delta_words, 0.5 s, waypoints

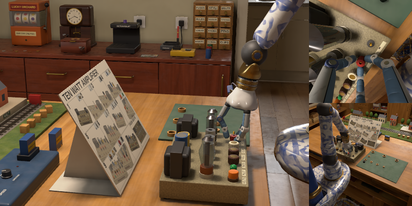R 237 514 1340, -18 98 -1, 96 17 -24, 25, tips 0 -20 146, 17 10 147, -19 11 146. Base. Camera 594, 0 30 96, 100 0 0

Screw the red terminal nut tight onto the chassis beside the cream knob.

R down 2 ccw 3 close 8t500501500i498499500m507496501 B500500501
